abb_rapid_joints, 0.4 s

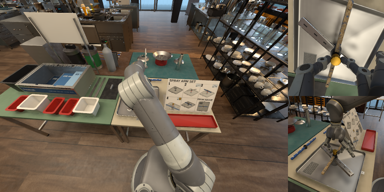R joints -65 48 -41 83 14 73 152, 556 392 113, 0 0 -100, -91 -41 0, 26, tips 0 -27 176, 30 119 162, 0 23 178, -30 119 161. Torso joints 711. Base. Camera 13 180 789, 60 19 -78, 30 -95 0
MoveAbsJ [-64.8,48.2,-41.5,82.9,13.7,72.9,151.9], vmax, fine, tool0;
g_MoveTo 25.9;
Set_thumb [0.0,-26.5,175.7];
Set_index [30.3,119.2,161.6];
Set_middle [0.0,22.7,177.7];
Set_ring [-30.3,119.4,161.2];
Set_torso [711.2];
Set_base [0.0,0.0,0.0];

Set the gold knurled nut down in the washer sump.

MoveAbsJ [-59.0,45.0,-31.9,83.0,6.6,69.8,120.7], vmax, fine, tool0;
g_MoveTo 10.9;
Set_thumb [0.0,-12.8,170.9];
Set_index [30.3,106.6,169.9];
Set_middle [0.0,2.6,170.6];
Set_ring [-30.3,106.9,169.5];
